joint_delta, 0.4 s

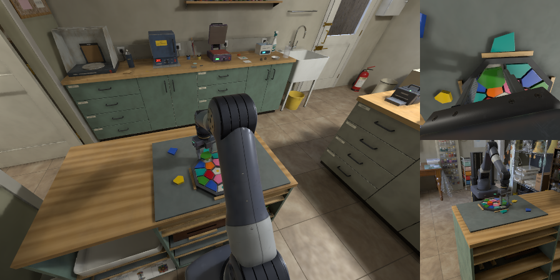R joints 2 46 72 0 62 -15, 584 -15 922, 0 0 -100, 24 -97 0, 61. Torso joints 499. Base. Camera 22 129 1532, 71 -22 -66, -29 -96 0

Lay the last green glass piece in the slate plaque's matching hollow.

R508510503500488554496 B500500500
